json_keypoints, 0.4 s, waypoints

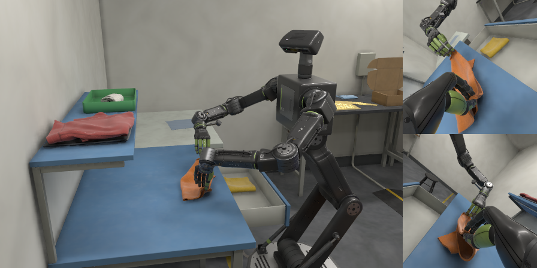R 475 -63 932, 4 41 -91, -1 91 41, 2, tips 15 38 125, 21 56 126, 3 55 125, -13 50 122, -28 51 109. L 511 155 870, 10 -11 -99, 13 99 -9, 5, tips 16 -38 124, 21 -58 126, 4 -58 125, -13 -52 121, -28 -54 109. Base. Camera 725 1529 1574, -13 -94 -31, -99 15 -1
{"right": {"points": [470.6, -113.2, 1040.7, 475.2, -73.5, 927.0, 475.0, -53.4, 936.2], "thumb": [14.6, 38.4, 124.6], "index": [20.9, 55.5, 125.8], "middle": [3.5, 55.5, 124.8], "ring": [-12.6, 49.6, 122.1], "little": [-27.6, 51.1, 109.3]}, "left": {"points": [499.0, 167.6, 989.2, 512.3, 166.9, 869.3, 509.1, 142.6, 871.6], "thumb": [15.6, -38.4, 124.2], "index": [21.4, -57.8, 125.7], "middle": [3.7, -58.0, 124.9], "ring": [-12.8, -52.3, 121.3], "little": [-28.1, -54.2, 109.4]}, "base": [0.0, 0.0, 0.000]}

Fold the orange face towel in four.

{"right": {"points": [470.6, -113.1, 1040.8, 475.2, -72.6, 927.5, 475.0, -54.4, 935.8], "thumb": [15.1, 40.6, 123.8], "index": [20.7, 53.3, 125.1], "middle": [3.5, 55.3, 124.7], "ring": [-12.6, 49.5, 122.1], "little": [-27.5, 51.1, 109.3]}, "left": {"points": [499.2, 168.3, 989.7, 512.5, 168.4, 869.7, 509.1, 142.3, 872.2], "thumb": [15.5, -34.9, 124.4], "index": [21.4, -58.6, 125.6], "middle": [3.7, -58.8, 125.8], "ring": [-12.8, -58.5, 121.3], "little": [-28.1, -60.1, 109.4]}, "base": [-0.1, 0.0, 0.000]}
